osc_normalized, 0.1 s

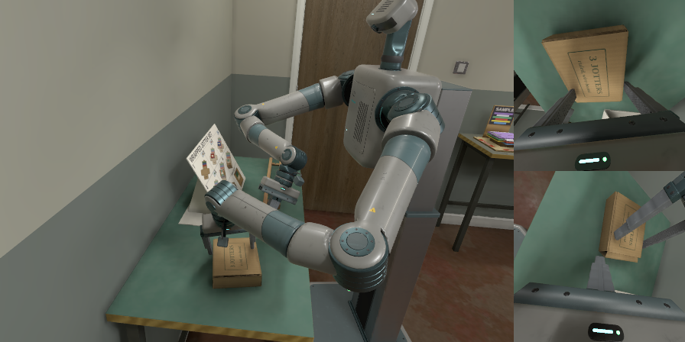R 436 135 59, 39 36 -85, 90 6 43, 0. L 537 219 54, -9 -43 -90, 99 6 -12, 117. Base. Camera 540 1001 670, -8 -91 -42, -100 6 5

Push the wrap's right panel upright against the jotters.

[0.081, -0.015, -0.009, -0.051, 0.101, -0.007, 1.00, 0.000, 0.000, 0.000, 0.000, 0.000, 0.000, -0.82, 0.000, 0.000, 0.000]
